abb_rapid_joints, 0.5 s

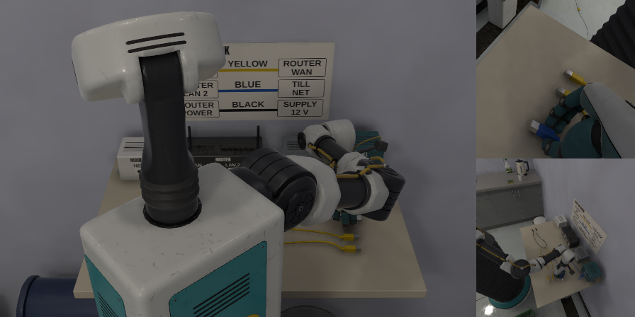R joints 0 60 68 65 -102 -152, 217 -644 17, 8 -26 -96, -70 68 -24, 13, tips 15 32 125, 23 60 125, 6 59 125, -10 40 66, -21 39 59. Torso joints 444. Base. Camera -456 249 994, 63 -50 -59, -63 -77 -2
MoveAbsJ [-0.3,59.6,67.5,65.1,-102.3,-152.1], vmax, fine, tool0;
g_MoveTo 13.4;
Set_thumb [15.2,31.6,124.7];
Set_index [23.4,60.5,125.4];
Set_middle [6.0,59.4,124.6];
Set_ring [-9.9,40.4,65.8];
Set_little [-21.4,39.3,59.5];
Set_torso [443.9];
Set_base [0.0,0.0,0.0];

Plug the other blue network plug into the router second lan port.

MoveAbsJ [3.4,57.2,63.3,61.1,-102.7,-154.5], vmax, fine, tool0;
g_MoveTo 10.8;
Set_thumb [15.2,34.1,123.6];
Set_index [24.2,59.8,125.6];
Set_middle [6.5,60.8,126.0];
Set_little [-21.1,39.3,59.6];
Set_base [-0.1,0.1,0.0];
